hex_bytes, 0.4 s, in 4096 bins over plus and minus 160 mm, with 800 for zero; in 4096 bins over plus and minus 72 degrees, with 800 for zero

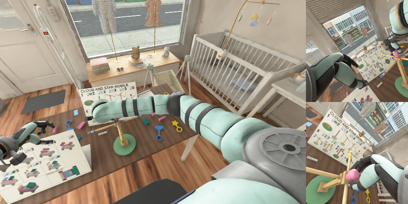R -199 539 399, 0 100 0, 4 0 100, 31, tips 9 14 104, 21 57 105, 5 59 105. L -389 426 241, 24 90 36, 20 32 -93, 28, tips 12 -11 105, 13 -67 105, 5 -37 62. Base. Head -25 46. Camera 859, 0 72 69, 100 0 0

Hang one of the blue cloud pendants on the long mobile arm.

7698315E27E97E47AC7368207F68007F384D80180D84980280B7F17D9800800800A5B800800800800800800800800800800800800800800
